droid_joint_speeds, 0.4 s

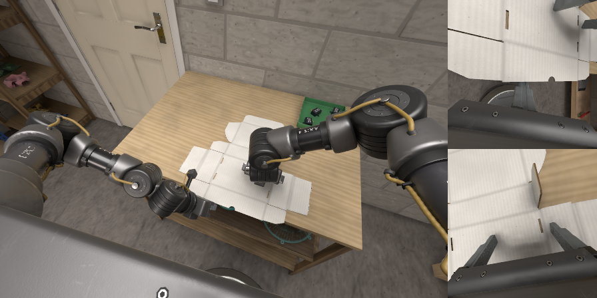R joints 85 -7 -125 91 -63 -32 16, 523 -16 18, 47 -5 -88, -10 -100 0, 110. L joints 60 44 -115 126 -12 -47 -63, 366 128 -8, 35 -46 -82, -27 -89 38, 0. Torso joints 773. Base. Head 15 52. Camera 119 20 662, 59 16 -79, 27 -96 0

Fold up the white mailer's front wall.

[0.00, 0.00, 0.00, 0.00, 0.00, 0.00, 0.00, 0.00, 0.13, -0.03, 0.01, 0.11, -0.20, -0.05, 0.24, 1.00, 0.000, 0.000, 0.000, 0.000, 0.00, 0.00]
